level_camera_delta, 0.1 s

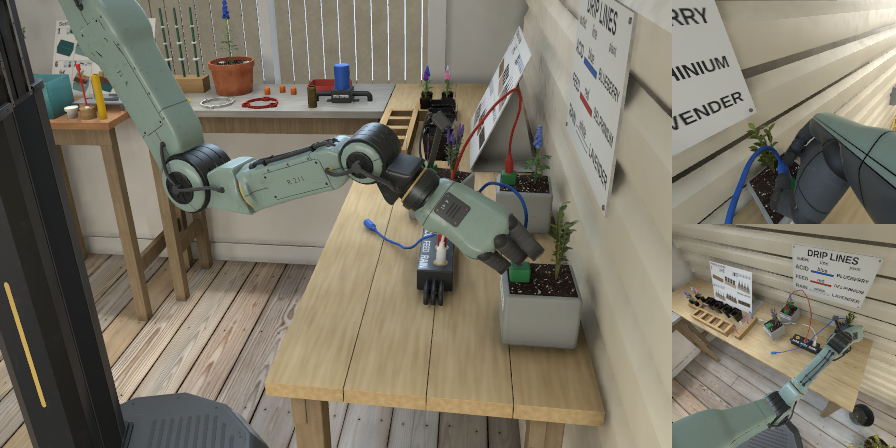R 250 442 817, 68 67 29, 39 1 -92, 3, tips 22 40 129, 24 70 130, 8 54 76, -14 52 67. Base. Camera 1385, -2 43 90, 100 5 0

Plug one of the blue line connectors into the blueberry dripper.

R500505500500500500497t501506498i501495497m500500501r500499500 B500500500
